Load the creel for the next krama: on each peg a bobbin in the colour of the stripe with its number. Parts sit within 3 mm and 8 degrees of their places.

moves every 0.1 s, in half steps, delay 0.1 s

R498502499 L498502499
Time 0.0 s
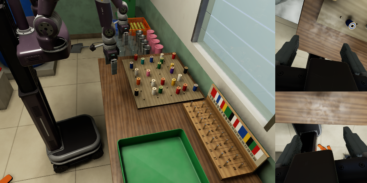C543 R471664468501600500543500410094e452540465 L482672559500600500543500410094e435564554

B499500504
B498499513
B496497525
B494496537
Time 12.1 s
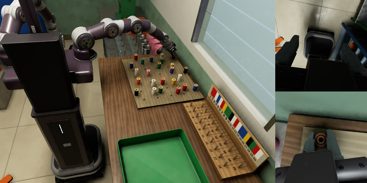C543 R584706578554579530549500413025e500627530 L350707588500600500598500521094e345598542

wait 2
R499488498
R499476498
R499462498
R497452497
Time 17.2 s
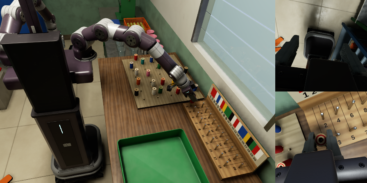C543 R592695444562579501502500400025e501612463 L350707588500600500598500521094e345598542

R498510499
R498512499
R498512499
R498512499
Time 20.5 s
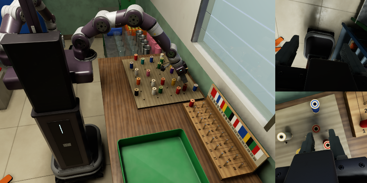C543 R581689485550586498515490402034e499593489 L350707588500600500598500521094e345598542

R473500603504488501500
R473500604506488502500
R473502604506486502500
R472500606506486502500
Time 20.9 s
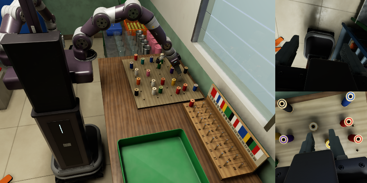C543 R575689507550587505524492403034e497591499 L350707588500600500598500521094e345598542

R473502604506486502500
R472502606506486502500
R472500606506486502500
R473502604506486502500
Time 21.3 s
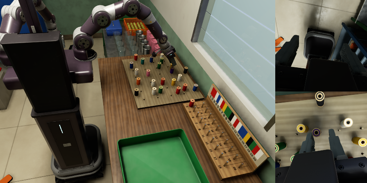C543 R570689530548587513534496406034e494591510 L350707588500600500598500521094e345598542

R473504604505484503500
R473512603503484503500
R473522603504484501500
R475524597502484501500
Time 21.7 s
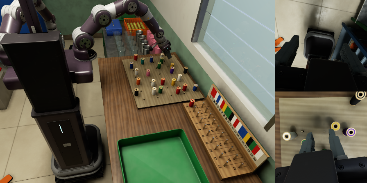C543 R564691553545587520544499410034e492594520 L350707588500600500598500521094e345598542

R477522587502484501500
R479516571502488499500
R485508550502492499500
R493502527502494499500
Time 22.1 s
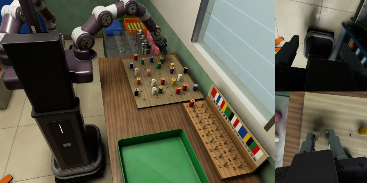C543 R559695570542587525552499415034e491599528 L350707588500600500598500521094e345598542

R497502510
hold
hold
R496510499
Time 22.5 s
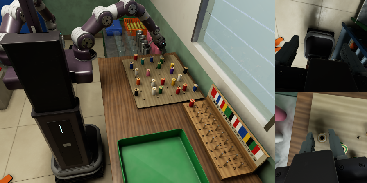C543 R559695573542587527554500416034e491600529 L350707588500600500598500521094e345598542

R496522499
R498534499
R499538498
R499532498
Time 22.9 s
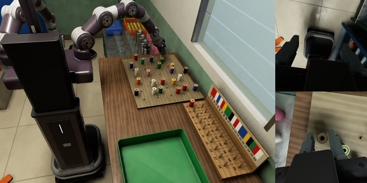C543 R559702573542587527554500416034e492604530 L350707588500600500598500521094e345598542

R499524498
R498514499
R498508499
hold
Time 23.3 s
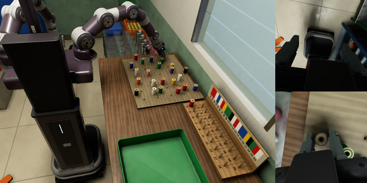C543 R559705573542587527554500416034e493607530 L350707588500600500598500521094e345598542

hold
R499500498500500500487
hold
hold
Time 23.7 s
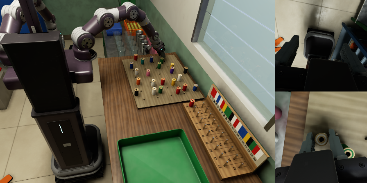C543 R558706573542587527554500416025e493607530 L350707588500600500598500521094e345598542

hold
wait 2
R501488498
R501476498
R499462498
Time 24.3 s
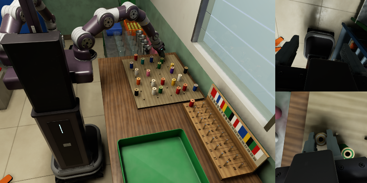C543 R559703573542587527554500416025e493605530 L350707588500600500598500521094e345598542

R497450497
R501438490
R504434478500504500500
R511444451500508500500
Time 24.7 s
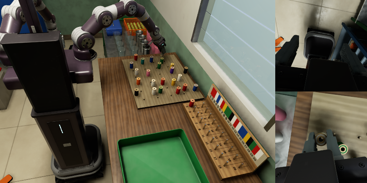C543 R559692571542587527554500416025e490596527 L350707588500600500598500521094e345598542

R518458424500512500500
R522480407498516501500
R524494395498518501500
R525500389496516499500
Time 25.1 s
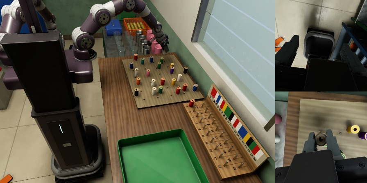C543 R563685555544587522545499411025e491590518 L350707588500600500598500521094e345598542

R527500389496516499500
R525502391496516501500
R525502391496516501500
R525502391494516500500
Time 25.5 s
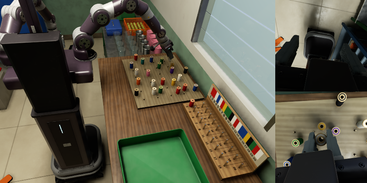C543 R569685529547587514533497406025e493588507 L350707588500600500598500521094e345598542

R525502389494516500500
R525502389494514500500
R527500389496514501500
R527500391496514501500
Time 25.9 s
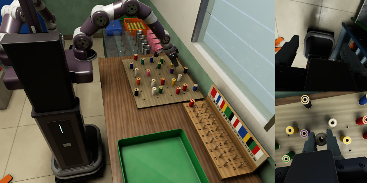C543 R575685506547588506523494403025e496589497 L350707588500600500598500521094e345598542

R525502391498512501500
R525502391498512499500
R524500393500512500500
R526500395502510501500
